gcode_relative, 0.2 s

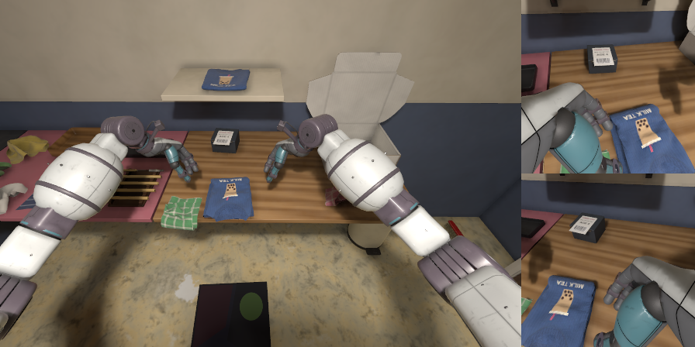R 778 -33 933, -28 49 -83, 95 2 -31, 50, tips 21 23 153, 29 93 155, 5 93 155. L 776 252 937, -26 -50 -83, -95 0 30, 50, tips 21 -23 153, 30 -93 155, 6 -93 155. Base. Head 0 43. Camera 165 0 1504, 73 0 -68, 0 -100 0

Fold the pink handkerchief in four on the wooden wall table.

T1 G91 G1 X-21.0 Y-12.7 Z11.8 A-3.2 B-6.4 C0.6 S49.6
T2 G91 G1 X-20.6 Y-7.9 Z13.6 A2.8 B-7.3 C0.0 S49.8
